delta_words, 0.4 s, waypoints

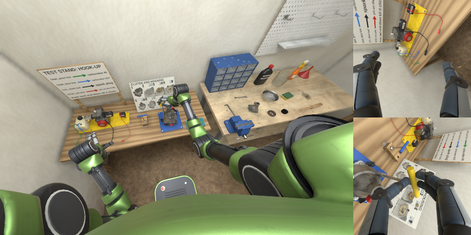R -108 695 556, -77 57 28, -54 -82 20, 11, tips 0 -13 145, 12 15 146, -12 17 148. L -457 686 236, -46 65 61, 39 76 -51, 126, tips 0 75 145, 12 -74 147, -12 -74 147. Base. Head -12 58. Camera 1834, 0 85 53, 100 0 0

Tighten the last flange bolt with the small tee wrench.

R down 1 tipaway 0 open 11t500493500i500505500m500504499 L right 0 B500500500
